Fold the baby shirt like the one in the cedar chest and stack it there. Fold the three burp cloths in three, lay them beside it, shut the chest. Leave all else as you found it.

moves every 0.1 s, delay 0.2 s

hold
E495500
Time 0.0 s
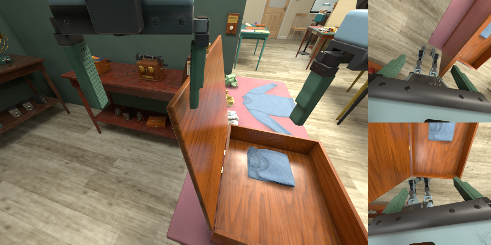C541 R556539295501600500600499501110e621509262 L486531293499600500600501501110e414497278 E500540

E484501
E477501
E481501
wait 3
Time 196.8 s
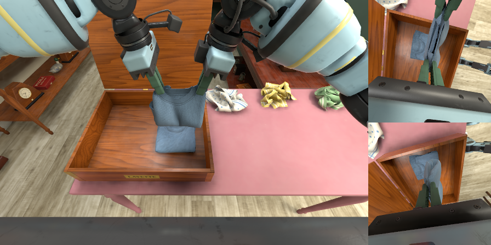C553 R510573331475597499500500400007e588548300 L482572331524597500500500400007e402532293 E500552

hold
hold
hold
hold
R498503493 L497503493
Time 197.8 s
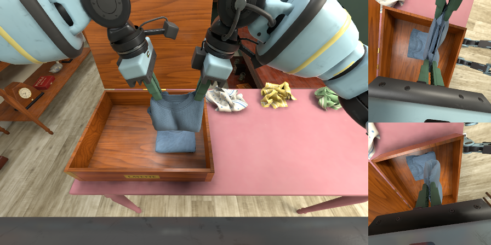C553 R508575326476597499501500400007e588549300 L480575326525597501501500400007e399534292 E500552

R497513487 L497512486499499498500
R498514488500499499500 L497514488
R500517489 L498516490
R500519490500500499500 L500519490e496506498
R500522491 L500521490e496507498
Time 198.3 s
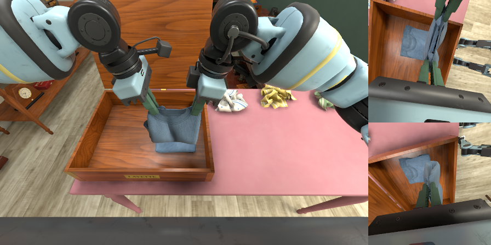C553 R506581319479598500502500400007e588552299 L478581318527596500502500400007e393538289 E500552

R500522492 L499522492e496509498
R501521495 L500521494
R501516499499500500500 L500518498
R500512508498500500500 L500514507499500500500
R500509518497500500500 L500510517497500500500
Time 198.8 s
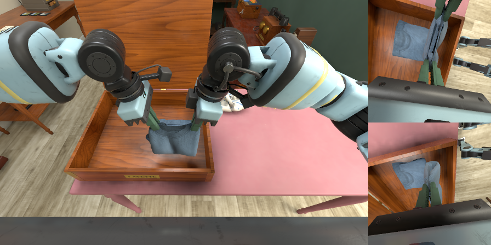C553 R506593314480598499502500400007e590559297 L478593313527596500501500400007e391543288 E500552

R500508523497499500500 L500508522497500500500
R500507523497500500500 L500507522497500500500
R499507522498500500500 L500507522497500500500
R499507521498500500500 L500507522497501500500
R500508520497500500500 L500508521498501500500e511502506
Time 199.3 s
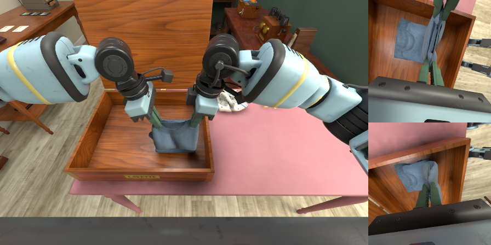C553 R506598324480598494502494400007e586561298 L478598323528596495501495400007e395547291 E500552

R500510520 L500509520498500500500
R500512519498499500500 L500511518498500500500
R499513517498499500500 L500514517498500500500
R499515516498500500500 L500515516498500500500
R500516515498500500500 L499516515497500500500
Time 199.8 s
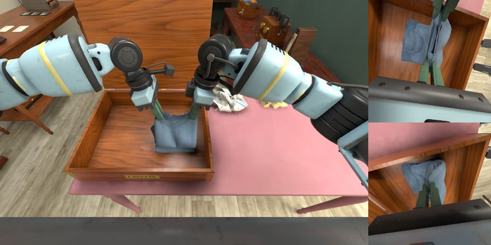C553 R506604335480597489503489401006e581562300 L478603333528596490500490401007e401550294 E500552

R500516514 L500516514
R500516513499500500500 L500517513
R500517512 L500517512500500500500
R500518511 L499517511
R499518509 L500518509
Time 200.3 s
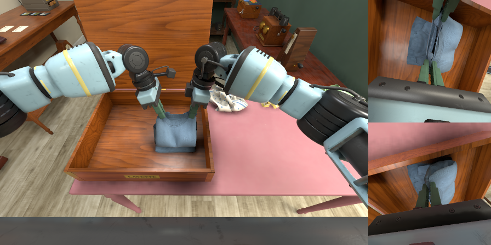C553 R506611342480597486503486401006e576564300 L478611340528595487500486401007e406554296 E500552

R500517508 L500518508e508505502
R500517507 L500517507
R500517506 L500517506
R500517504 L500517505
R500514504 L500515504
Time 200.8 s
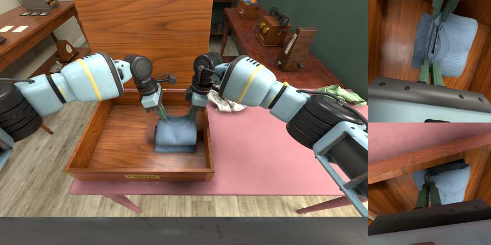C553 R506621346480597486504486401006e571567300 L478621345528595487500486401007e411558297 E500552

R500509502 L500509502
hold
L500500500
hold
hold
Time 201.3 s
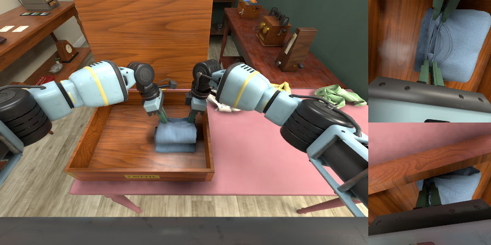C553 R506627348480597486504486401006e569570300 L478627347528595487500486401007e413561297 E500552

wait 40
R500501498 L500501498
R500502495 L500502495
R500503494 L500503494
R500503494500500500516 L500502494500500500515
R500502497501500500500 L500502497
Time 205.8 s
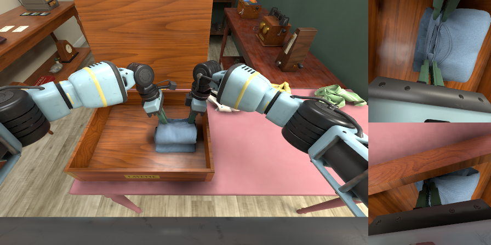C553 R506627347480597486503486401006e570570299 L478627346528595487500487401007e412561297 E500552

R500501500 L500502500501500500500
R500501503501501500500 L500501503502500500500
R500501503502501500500
R500501503 L500500503501500500500
R500501503502500500500 L500500503502499500500
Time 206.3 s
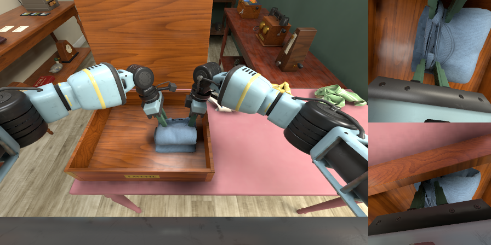C553 R506628346480597488503488401023e572571299 L478628345528595489500488401022e411562296 E500552

R500501504502500500500 L500501504502499500500
R500501506502500500500 L500501506502500500500
R500501507503500500500 L500501507503500500500
R500501508503500500500 L500501508503500500500
R500501508503501500500 L500500508503499500500
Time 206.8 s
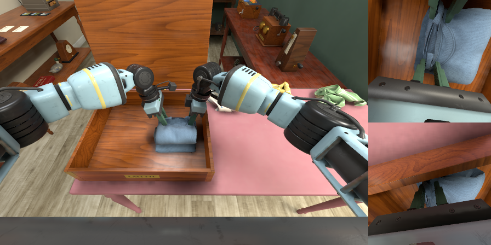C553 R506628348480597491503491400023e572570299 L478628347528596492501491400022e411562296 E500552

R500501508503501500500 L501500508503499500500
R500501508503500500500 L500501508503500500500
R500501508504500500500 L500501508503500500500
R500501507 L500501507503499500500
R500500507503500500508 L500499506503499500508
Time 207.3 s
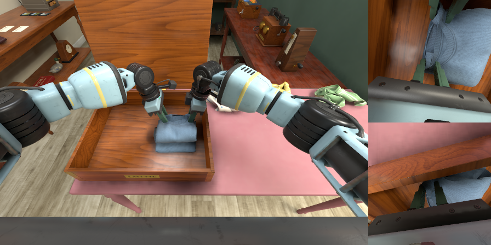C553 R506628353479598497502498400023e571570299 L477628352528596498501497400022e412562297 E500552

R499493506 L500491506
R499485505 L500483505e501488503
R499479503 L501478503
R500477502 L500477502
R502477500500499499500 L497476500500498502500
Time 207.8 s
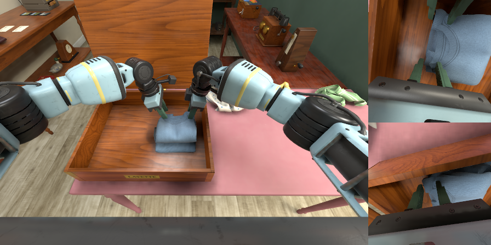C553 R506624356479598500502500400031e570568300 L477623354528596501502500400030e412559297 E500552

R503476499501497498500 L494475498499496503500
R506476495501494498500 L490475495498494504500
R509475492501493497500 L485475492498494504500
R511476490501493496500 L482477490498494504500
R512477489501493496500 L480479490498493505500e485482495
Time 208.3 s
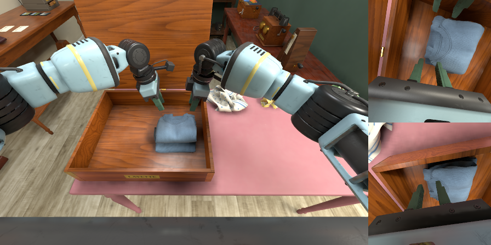C553 R508611354482598500508501400031e572562301 L474610353523597501509499400030e410552297 E500552

R512482488501493496500 L481483489498493505500
R512485489501493496500 L482486490499493506500
R511488489500492495500 L483489490499493506500
R510490489500492495500 L484490490499493507500
R510492489500493495500 L484492490499493507500
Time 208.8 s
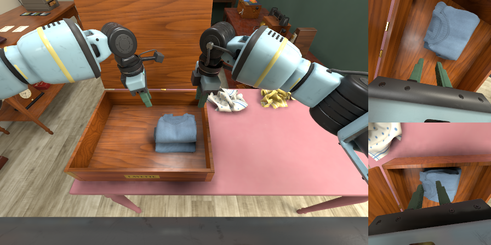C553 R514600349489599500521503402031e579556301 L464600348514599501522498402030e402544294 E500552

R510494490500494495500 L485494490499493506500
R510495490500494495500 L486496490499494506500
R508497491500494496500 L487498491499495506500
R505499494500496497500 L492499494
L497499498500499501500
